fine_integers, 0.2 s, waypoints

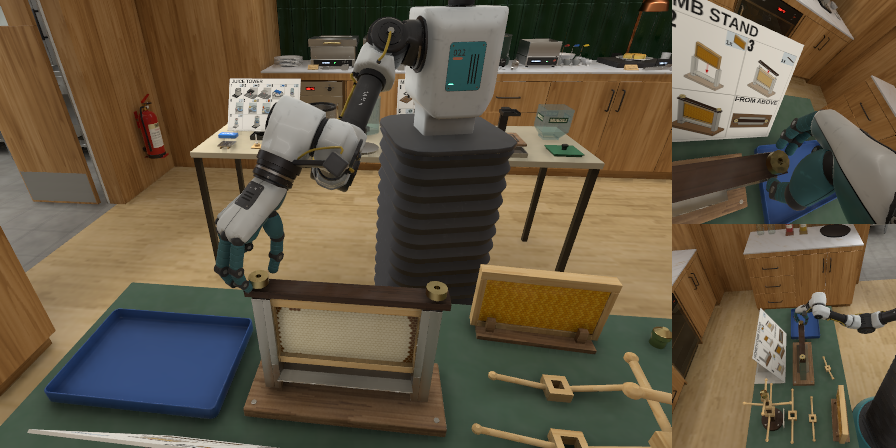R 548 -476 251, 0 1 -100, 65 -76 -1, 38, tips 15 21 124, 23 73 125, 6 73 125, -9 39 64, -21 39 59. Base. Camera 1013 -397 599, -86 7 -50, 9 100 -2
54850,-47556,25092,-29367,-10901,-126,3763,1455,2054,12399,2346,7324,12507,612,7311,12514,-934,3943,6442,-2119,3923,5879,0,0,0

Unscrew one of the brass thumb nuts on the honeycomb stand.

54877,-47455,25091,-31168,-3338,131,2176,1455,3154,12399,2346,6324,12507,612,6211,12514,-951,4034,6623,-2142,3927,5936,-3,6,-1
